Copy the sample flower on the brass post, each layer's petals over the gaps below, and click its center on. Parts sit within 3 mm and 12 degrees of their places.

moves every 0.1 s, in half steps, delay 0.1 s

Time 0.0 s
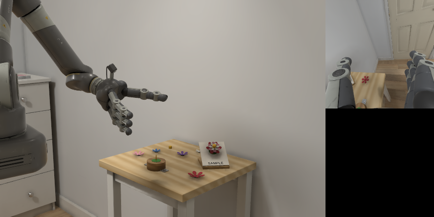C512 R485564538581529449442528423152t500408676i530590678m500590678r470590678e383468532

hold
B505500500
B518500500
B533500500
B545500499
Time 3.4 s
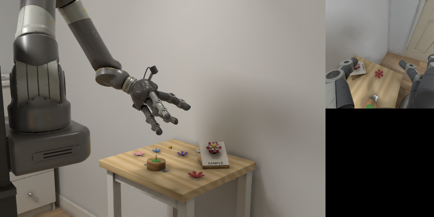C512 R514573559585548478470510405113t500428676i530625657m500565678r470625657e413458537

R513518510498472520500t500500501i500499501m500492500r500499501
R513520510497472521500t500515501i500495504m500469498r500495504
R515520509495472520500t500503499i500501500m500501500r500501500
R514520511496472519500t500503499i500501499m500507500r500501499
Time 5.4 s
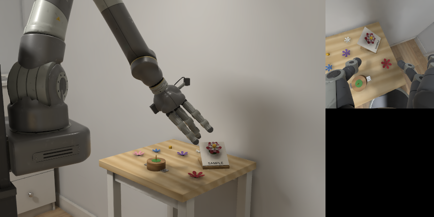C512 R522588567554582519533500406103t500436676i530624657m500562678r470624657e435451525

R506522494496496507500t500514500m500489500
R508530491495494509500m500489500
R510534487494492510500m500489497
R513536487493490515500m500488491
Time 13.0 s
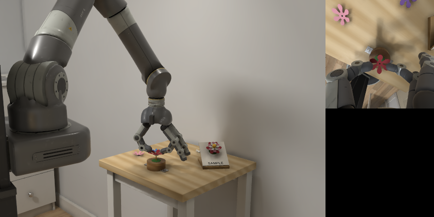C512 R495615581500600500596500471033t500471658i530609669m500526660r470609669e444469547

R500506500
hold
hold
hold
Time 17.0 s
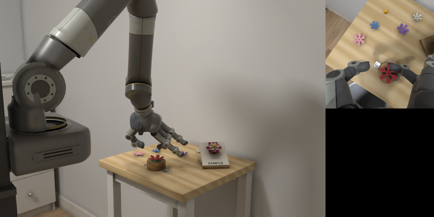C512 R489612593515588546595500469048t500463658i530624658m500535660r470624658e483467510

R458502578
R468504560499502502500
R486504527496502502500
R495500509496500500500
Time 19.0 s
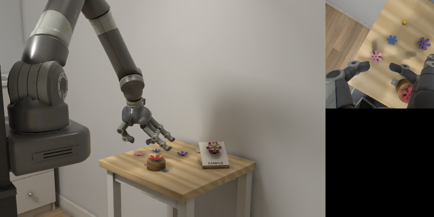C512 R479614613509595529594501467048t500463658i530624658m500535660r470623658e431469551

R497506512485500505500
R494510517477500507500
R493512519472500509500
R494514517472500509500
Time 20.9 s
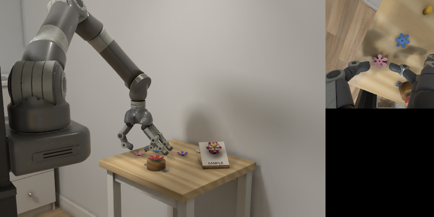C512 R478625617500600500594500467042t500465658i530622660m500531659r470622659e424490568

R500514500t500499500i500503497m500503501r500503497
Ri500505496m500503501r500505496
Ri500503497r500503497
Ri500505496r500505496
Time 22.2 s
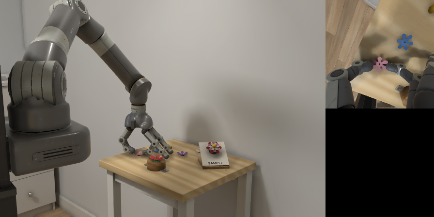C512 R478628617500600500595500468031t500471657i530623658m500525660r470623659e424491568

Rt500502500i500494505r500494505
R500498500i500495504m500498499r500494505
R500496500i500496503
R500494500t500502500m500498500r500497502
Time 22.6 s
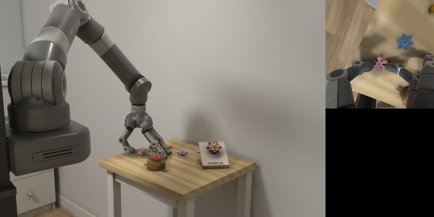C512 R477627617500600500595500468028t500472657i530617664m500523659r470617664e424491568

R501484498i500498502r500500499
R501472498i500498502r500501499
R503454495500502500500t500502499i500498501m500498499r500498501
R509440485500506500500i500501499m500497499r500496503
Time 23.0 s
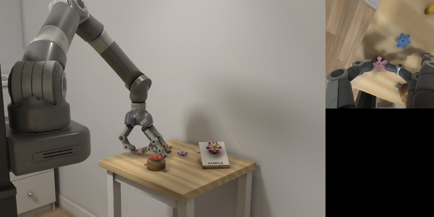C512 R478621617500600500594500467027t500472658i530614666m500523660r470615665e423487566

R518436462500514500500
R529440440499522502500e496454467
R535454426499528502500
R539470419500532500500
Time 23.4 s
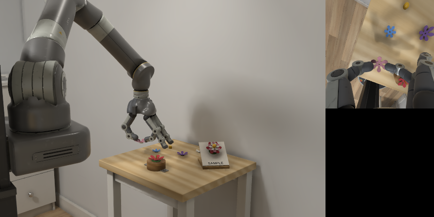C512 R482609607500600501590500456027t500473658i530612668m500523660r470611668e423477558

R542484414498534499500
R542494414497534501500
R538508425499530502500
R533518438500524500500t500503499r500499501
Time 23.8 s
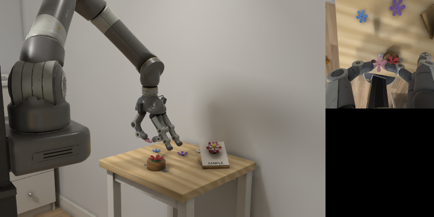C512 R492606589500600500575500434027t500473658i530612668m500523660r470611668e427472554

R520524458498516499500t500502499
R510524480
R502520492498502499500r500501499
R502514497
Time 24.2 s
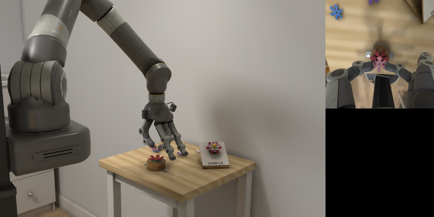C512 R495611581500600500568500427027t500473658i530612667m500523660r470610669e430473555

R501506498500500500500
Rr500499500
hold
hold
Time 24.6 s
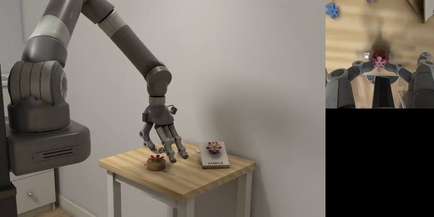C512 R496613581500600500568500427027t500473658i530612667m500523660r470609668e430474555

hold
R497504501
R496508502
R499510502
R500510500
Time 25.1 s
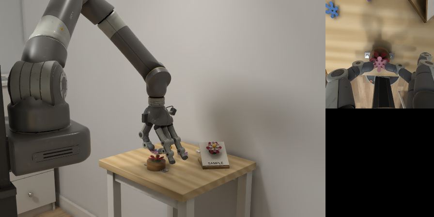C512 R495614581500600500568500427027t500473658i530612667m500523660r470609668e431475556

R500510500
R500508500
R500508500
R501508498
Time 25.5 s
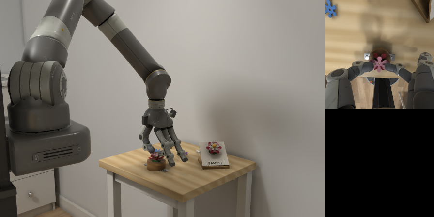C512 R495616581500600500568500427027t500473658i530612667m500523660r470609668e431476557

hold
R500502500
hold
hold
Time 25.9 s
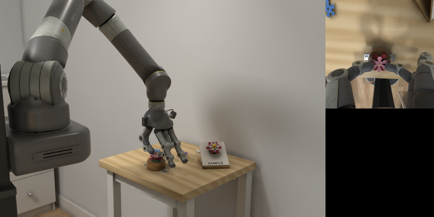C512 R495617581500600500568500427027t500473658i530612667m500523660r470609668e432476557

R500498500t500502500i500505496r500501500
Rt500500499i500508493m500500499r500505497
Rt500496500m500505500r500510493
Rt500493501i500507495m500508500r500513490
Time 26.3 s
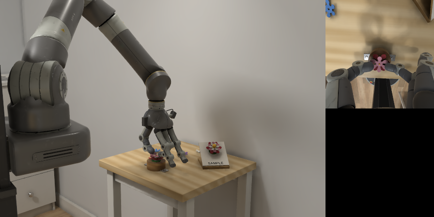C512 R495617581500600500568500427028t500472657i530614666m500524659r470614666e431476557

Rt500494501m500509501r500511491
R497498501i500505496m500505500
Rt500498500i500506494
R500500500i500506495
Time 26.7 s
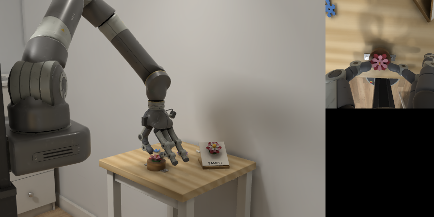C512 R495616581500600500568500427041t500467658i530620661m500531660r470624657e431476557

hold
hold
R500482500
R502462504
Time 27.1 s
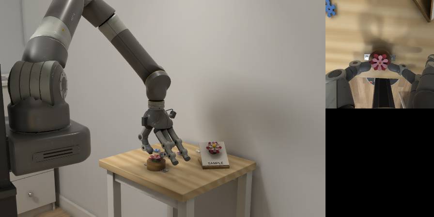C512 R495615581500600500568500427042t500466658i530625657m500531660r470625657e431475556

R506444517504498500500
R510436534509494501500
R521442555513490501500
R529452573520486502500
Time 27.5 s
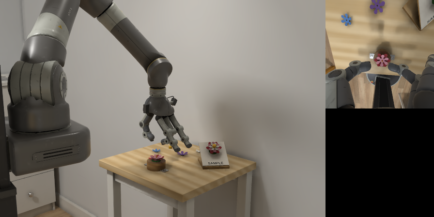C512 R497602589500600506571505430042t500466658i530625657m500531660r470625657e431469551

R531466584524482503500e535500496
R533476589524482503500
R533488592524484503500
R533494592527484502500
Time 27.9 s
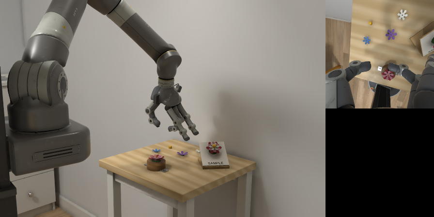C512 R505597611495597525580519443042t500466658i530625657m500531660r470625657e439471552

R534500591528484503500
R534508591527484502500
R534518591527484502500
R533526589527484502500
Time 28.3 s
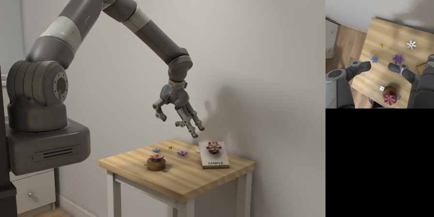C512 R512598629489591540586529457042t500466658i530625657m500531660r470625657e452480555

R529538573522486502500
R521546555518490501500
R511544532512496500500
R504536512
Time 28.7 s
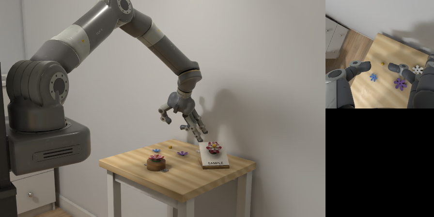C512 R516607642485585550588534468042t500466658i530625657m500531660r470625657e462491558

R501524503
R500516500
R498508499
hold
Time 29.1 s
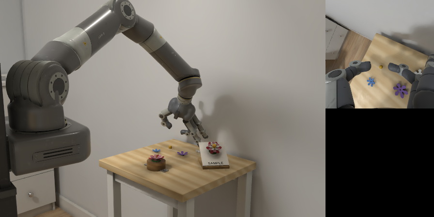C512 R516610643485585550588534468042t500466658i530625657m500531660r470625657e463494559

hold
hold
R503510499
R503518499
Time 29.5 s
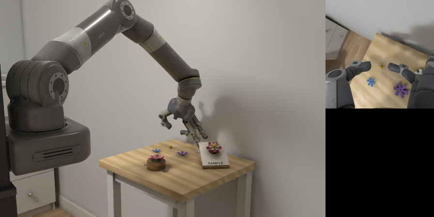C512 R516611643485585550588534468042t500466658i530625657m500531660r470625657e463494559

R503520499
R500514500
R498510499
hold
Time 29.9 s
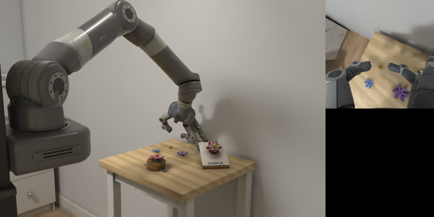C512 R517614643485585550588534468042t500466658i530625657m500531660r470625656e464496560

R496504500
R490502501
R482502503r500499501
R474500505r500498502
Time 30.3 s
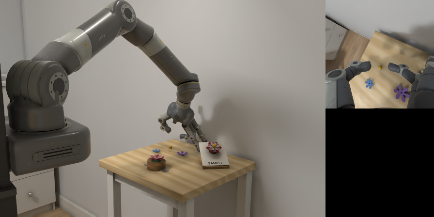C512 R514615643486585550589534468042t500466658i530625657m500531660r470626655e463495560

R465500507
R461502507
R465500507
R476500504r500497503
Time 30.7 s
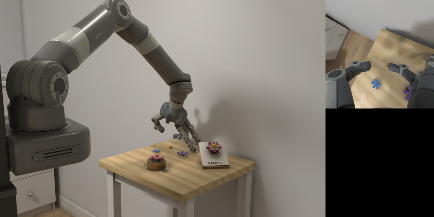C512 R507615644486585550589534468042t500466658i530625657m500531660r470626656e459493561

R487500502
hold
hold
Rr500497503
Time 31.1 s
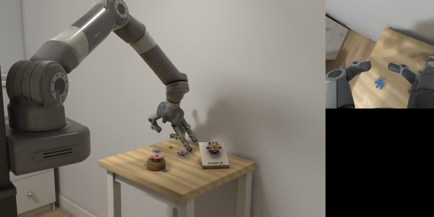C512 R505615645486585550589534468042t500466658i530625657m500531660r470624657e458492561

hold
R503500499t500499500m500502500
R508490495497500501500
R516478489492498498500
R530476481484498495500r500501498
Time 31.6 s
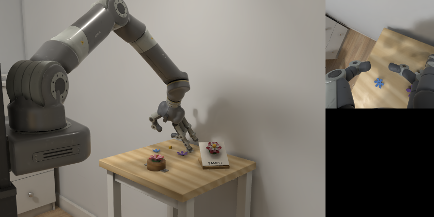C512 R508612643487588546589531467044t500465658i530625657m500533660r470622660e457491561

R541484474476498493500r500502498
R549494469468496490500r500503497
R554500465465496488500
R558506462465496488500
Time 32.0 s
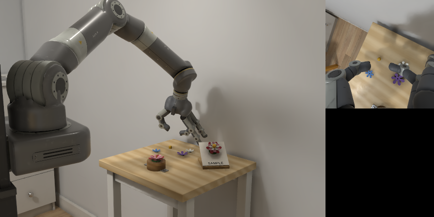C512 R518611636492596527591518464045t500465658i530625657m500533660r470624657e456496564

R557514464467496489500
R552524468468498490500
R541532474473498491500
R527534481483498494500
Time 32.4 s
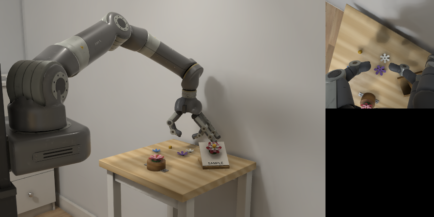C512 R529615628499600504593503463045t500465658i530625657m500533660r470624657e459509568

R513532489492498498500
R506524494
R500514500
R500508500
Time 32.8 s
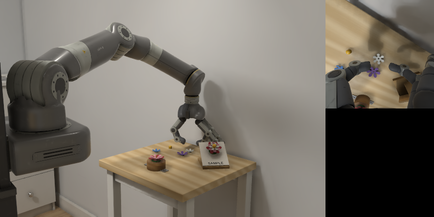C512 R531621627500600500593500464045t500465658i530625657m500533660r470624657e461514569

R500502500
hold
hold
hold
R499514502500502500500
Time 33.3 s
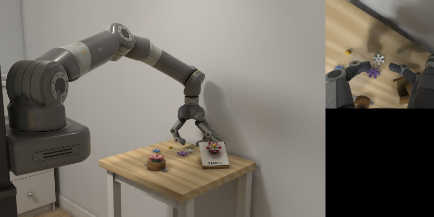C512 R531621627500600500593500464045t500465658i530625657m500533660r470624657e461514569

R498528503
R499532502
R500526500
R498514499
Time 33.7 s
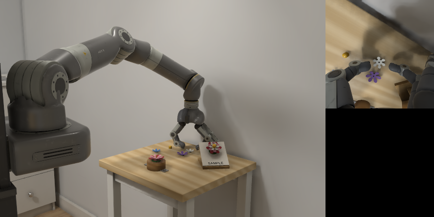C512 R531627627500600500593500463045t500465658i530625657m500533660r470624657e462518569

hold
R500498500501502498500
hold
R500500500500500500500
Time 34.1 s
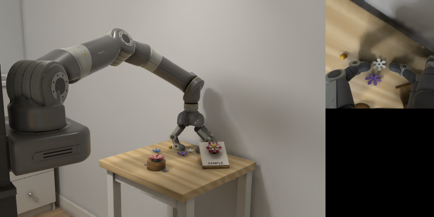C512 R531628627500600500593500462045t500465658i530625657m500533660r470624657e461518570

hold
Rt500506500m500496500
Rm500495500
Rt500506500
